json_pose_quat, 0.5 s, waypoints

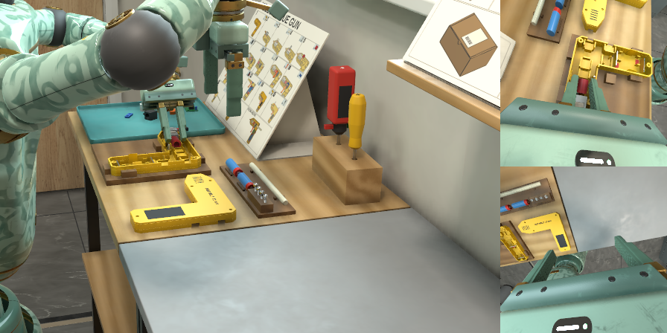R 441 -262 261, 0 1 -100, 0 -100 -1, 110. L 471 179 48, -1 -67 -74, -100 1 0, 22. Base. Camera 95 -1418 616, 30 88 -36, 95 -32 2
{"right": {"position": [0.441, -0.262, 0.261], "rotation": [0.003, -1.000, -0.001, -0.001], "gripper": 0.110}, "left": {"position": [0.471, 0.179, 0.048], "rotation": [0.256, 0.658, -0.662, 0.253], "gripper": 0.022}, "base": [0.000, 0.000, 0.000]}

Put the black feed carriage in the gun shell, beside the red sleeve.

{"left": {"position": [0.471, 0.191, 0.069], "rotation": [0.238, 0.674, -0.655, 0.245], "gripper": 0.036}}
